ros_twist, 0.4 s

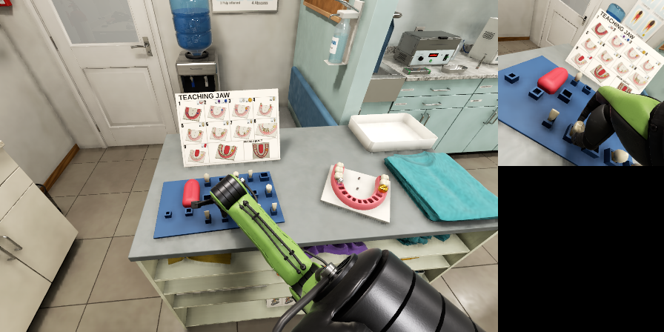R 508 -302 60, 1 2 -100, 83 -56 0, 12, tips 15 26 124, 15 62 125, 7 44 70, -10 40 62. Base. Head -42 42. Camera 112 -56 661, 55 -50 -67, -67 -74 0

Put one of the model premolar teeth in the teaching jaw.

twist: {linear: {x: -0.001, y: 0.000, z: 0.059}, angular: {x: -0.02, y: 0.02, z: 0.00}}
gripper: {position: 0.000}
thumb: {thumb_x: 0.000, thumb_y: 0.000, thumb_z: 0.000}
index: {index_x: 0.000, index_y: 0.000, index_z: 0.000}
middle: {middle_x: 0.000, middle_y: 0.000, middle_z: 0.000}
ring: {ring_x: 0.000, ring_y: 0.000, ring_z: 0.000}
cmd_vel: {linear: {x: 0.000, y: 0.000}, angular: {z: 0.000}}
head: {pan: 0.00, tilt: 0.00}
